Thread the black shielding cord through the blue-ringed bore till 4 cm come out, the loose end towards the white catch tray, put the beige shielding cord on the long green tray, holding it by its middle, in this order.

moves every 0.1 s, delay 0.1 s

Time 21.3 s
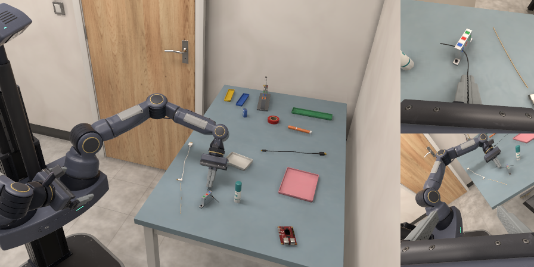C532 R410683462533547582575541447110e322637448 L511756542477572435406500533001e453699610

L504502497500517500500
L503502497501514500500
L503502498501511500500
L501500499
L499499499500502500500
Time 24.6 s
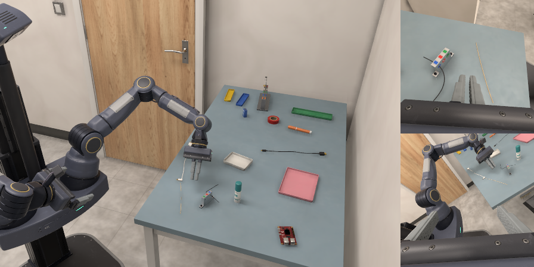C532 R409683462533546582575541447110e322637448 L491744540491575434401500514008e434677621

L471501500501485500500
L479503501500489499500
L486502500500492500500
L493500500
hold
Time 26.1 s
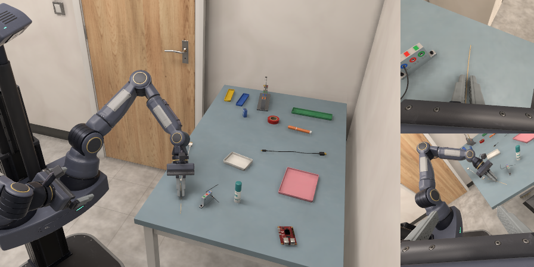C532 R410684462533547582574541447110e322637448 L482758529504575435400500495008e435675619

L499502499e502503500
Le501501500
hold
hold
L499501500500500500497
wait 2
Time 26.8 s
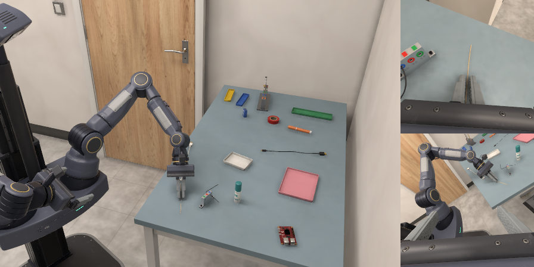C532 R409683462533547582575541447110e322637448 L482758529504575434400500494008e436676619

hold
hold
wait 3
L501496500
L501491500500498499500
L501483501499497499500
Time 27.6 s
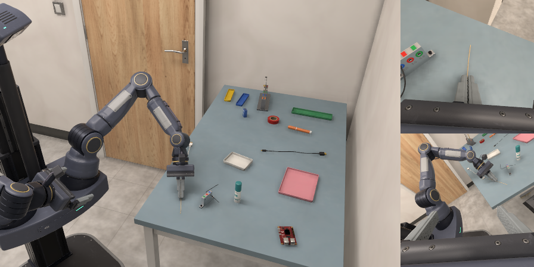C532 R410684462533546582574541447110e322637448 L482758529504575434400500494001e435676619

L501475502499495500500
L503469502500494500500
L507465503500492500500
L514466505499490500500
L521468508499489500500
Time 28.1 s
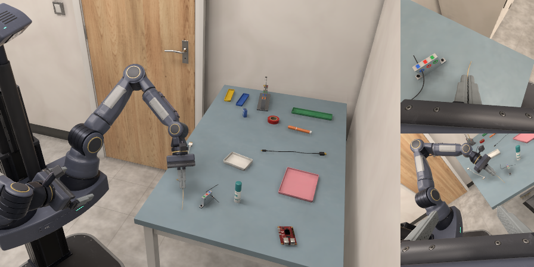C532 R410683462533546582575541447110e322637448 L485744529511575435401500484001e429665617

L530471512499487499500e493489495
L538475515499485499500
L544480517499484499500
L547486518499484499500
L548493518499485499500
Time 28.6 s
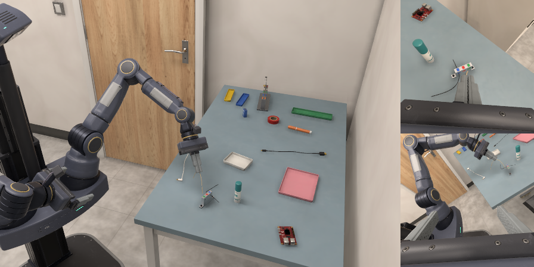C532 R409683462533546582575541447110e322637448 L503730536528574439409501459001e426658613

L549497519499485499500e518510493
L550500520499484499500e520512493
L550501520499484499500e521511490
L550501520499484498500e522511487
L550502520500484498500e523514486
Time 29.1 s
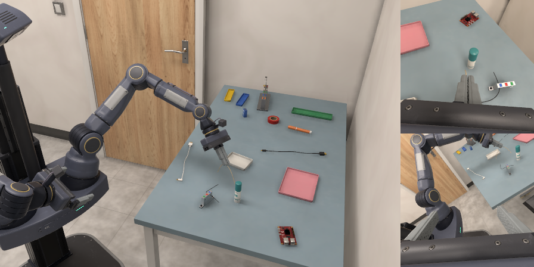C532 R410683462533547582575541447110e322637448 L533728548547572449426500433001e438664607

L550502520500484499500
L549502520499484499500
L550501521500484498500
L548501520500485498500
L542501517500487499500
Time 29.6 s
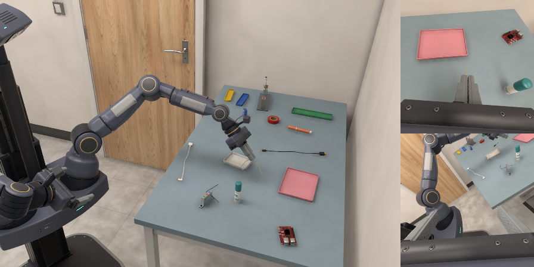C532 R410683462533547582574541447110e322637448 L559730558560571462447500415001e449672599

L536501515500488499500
L526500511500491499500
L515500507500495499500
L507500504500497499500
hold
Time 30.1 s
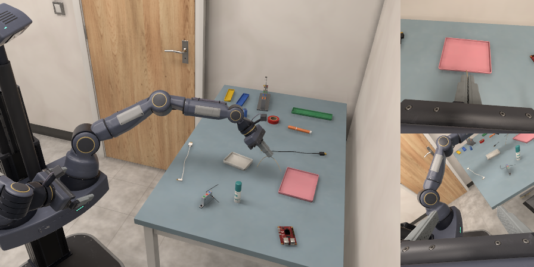C532 R410683462533547582574541447110e322637448 L576730565567570473463500407001e459683588

hold
hold
hold
hold
B500503500
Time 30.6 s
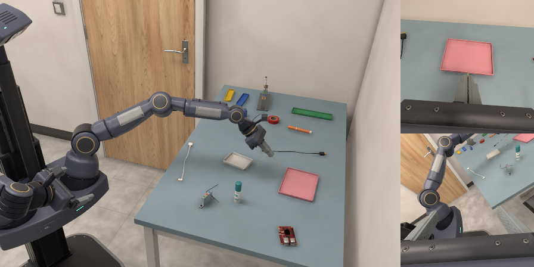C532 R410683462533547582575541447110e322637448 L577731565567570474464500407001e459683588

B498508500
B497515500
R499499502 B496522500
B495529500
B493534500
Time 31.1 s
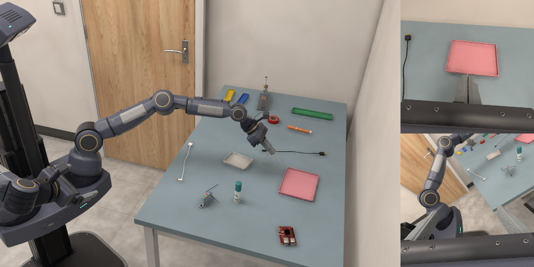C532 R413683467533546582575541447110e325637453 L580730570567569474464500407001e463683593

B492540500
B491545500
B490551500
B489556499
B489559499
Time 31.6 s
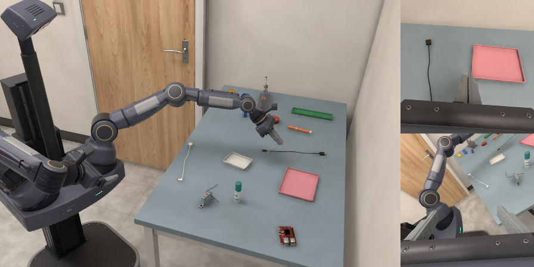C532 R426683490533546582575541447110e341637479 L594730593567570474464500407001e478683619

B489562500
B488565500
B487568500
B486569500
B486572500
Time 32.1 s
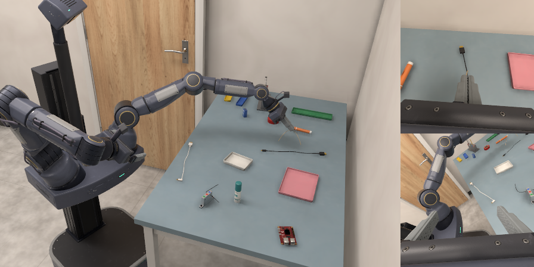C532 R443683518533547582574541447110e356637504 L611731620567570474464500407001e493683643

B486572500
B487570500
B487570499
B487566499
B487565500
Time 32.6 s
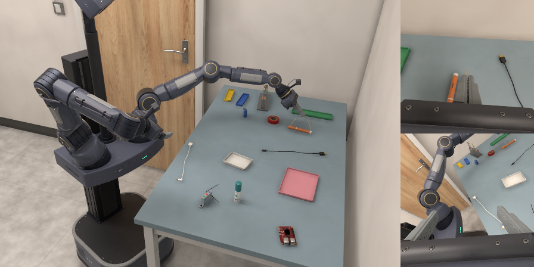C532 R466683554533547582574541447110e380637543 L633731657567570474464500407001e518683683

B488562500
B489559500
B490554500
B491549500
B492543500
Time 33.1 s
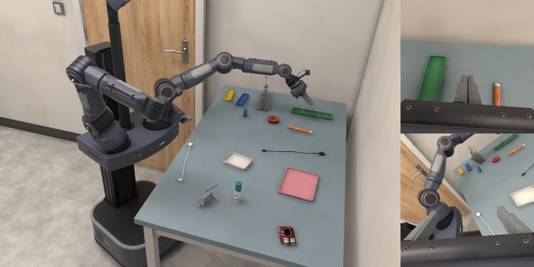C532 R481683580533547582574541447110e394637566 L649731682567570474464500407001e531683705

B492538500
B494531500
B495526500
B497518500
B498511500
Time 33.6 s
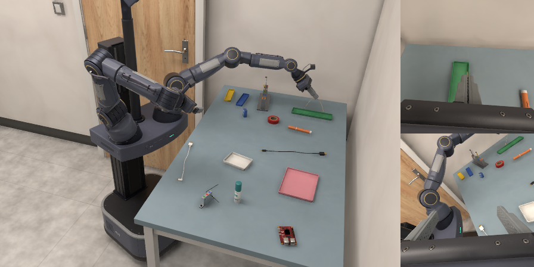C532 R492683598533547582574541447110e405637584 L660731700567570474464500407001e543683724

B499505500
hold
hold
hold
hold
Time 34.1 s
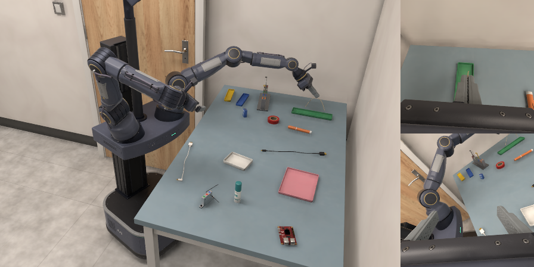C532 R493683599533546582574541447110e405637585 L660730702567570474464500407001e543683725

hold
hold
hold
hold
hold
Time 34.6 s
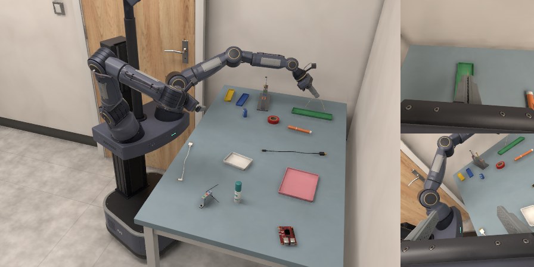C532 R493683599533547582574541447110e406637585 L661731702567570474464500407001e543683725

L497505501
L496513503
L495522505500499500500
L495527506
L496527503
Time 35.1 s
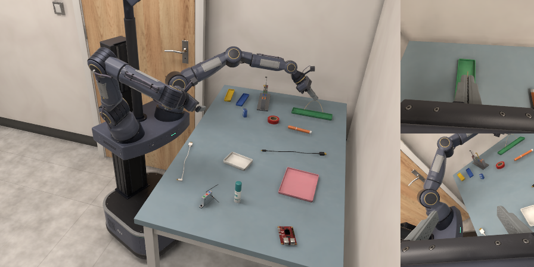C532 R493683599533547582574541447110e405637585 L660737703567570474464500407001e543684727

L497526502
L498524500
L498522499
L499519499
L499515500
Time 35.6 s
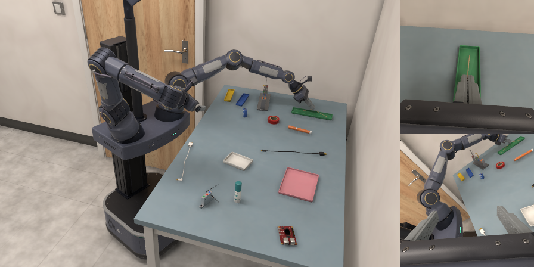C532 R493683599533547582574541447110e405637585 L659752704567570474464500407001e544691728

L498510500
L498506500
L499501500
hold
hold
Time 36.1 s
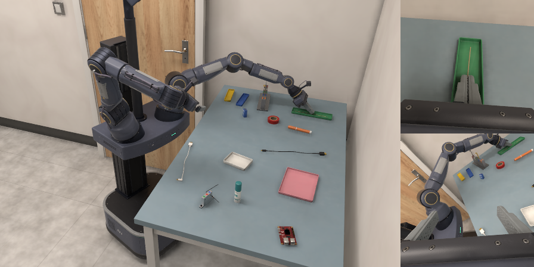C532 R493683599533547582574541447110e405637585 L659757704567570474464500407001e545693728

L499498500500500500513
hold
hold
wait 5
L498494500
L497488500500500500506
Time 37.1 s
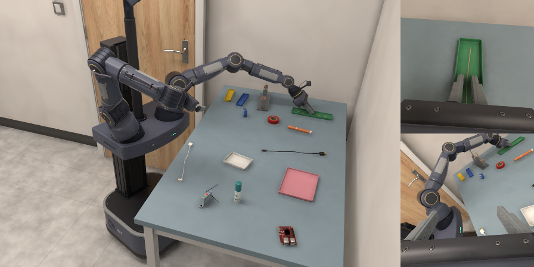C532 R493683599533547582574541447110e406637585 L659757704567570474464500407014e545692728

L495479501
L493471502500500500520e493483505
L489464504
L484461506500500500526
L480459506
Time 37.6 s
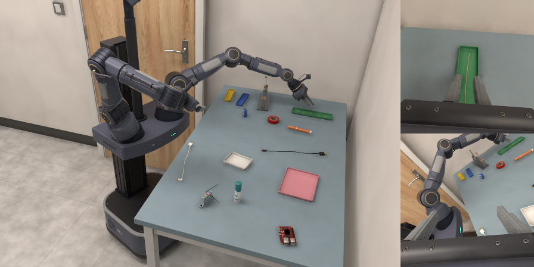C532 R493683599533547582574541447110e405637585 L655743705567570475465500407036e540681732

L479460508
L483469506
L488481504
L494490501
hold
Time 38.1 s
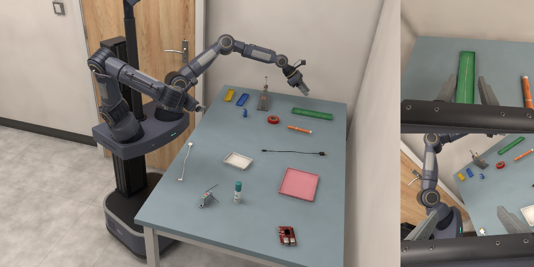C532 R493683599533547582574541447110e406637585 L647727708567570475465500407041e532669734

hold
hold
hold
hold
hold
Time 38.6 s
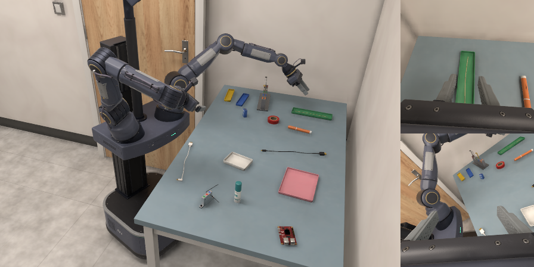C532 R493683599533547582574541447110e406637585 L647727708567570474464500407041e532669734

hold
hold
hold
hold
hold
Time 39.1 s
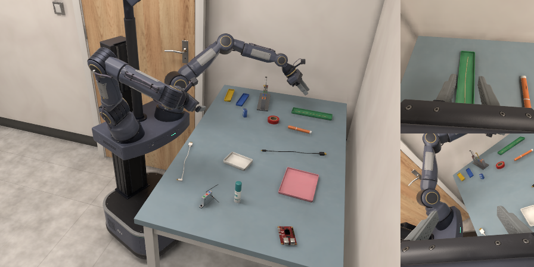C532 R493683599533547582574541447110e406637585 L647727708567570474464500407041e532669734

done
